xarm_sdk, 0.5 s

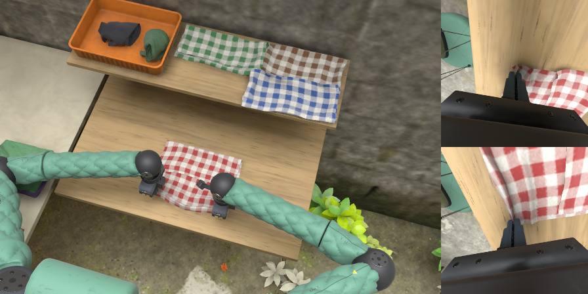R 585 -159 30, -2 0 -100, 100 0 -2, 2. L 592 96 29, -3 0 -100, 100 -6 -3, 2. Base. Camera -19 -317 1705, 45 13 -89, 28 -96 1
right.set_servo_cartesian([585.3, -158.8, 30.2, -178.8, 0.1, 90.2])
right.set_gripper_position(18)
left.set_servo_cartesian([591.5, 96.0, 29.3, -178.3, 0.0, 86.3])
left.set_gripper_position(18)
base.move(0.0, 0.0, 0.0)

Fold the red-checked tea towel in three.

right.set_servo_cartesian([624.7, -158.7, 66.8, -172.4, 0.0, 90.2])
right.set_gripper_position(11)
left.set_servo_cartesian([628.4, 98.8, 67.0, -172.3, 0.3, 86.3])
left.set_gripper_position(13)
